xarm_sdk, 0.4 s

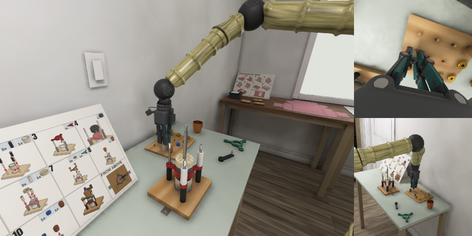R 826 -418 67, 0 0 -100, -47 -88 0, 14. Base. Camera 769 244 423, 0 -94 -35, -100 -1 3
arm.set_servo_cartesian([826.0, -418.1, 66.8, -179.9, 0.0, -28.2])
arm.set_gripper_position(105)
base.move(0.0, 0.0, 0.0)

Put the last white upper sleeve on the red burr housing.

arm.set_servo_cartesian([826.6, -418.2, 77.1, -180.0, -0.1, -28.2])
arm.set_gripper_position(61)
